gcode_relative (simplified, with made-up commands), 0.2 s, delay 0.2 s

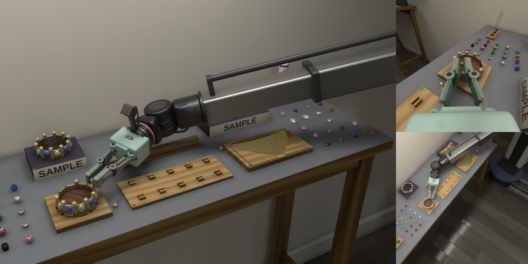R 1111 -8 921, 74 66 -14, 68 -72 14, 8. Base. Camera 1119 754 1447, -24 -83 -50, -96 28 0

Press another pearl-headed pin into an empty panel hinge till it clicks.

G91 G1 X-0.4 Y0.0 Z0.4 A0.0 B0.0 C0.0 S0.0
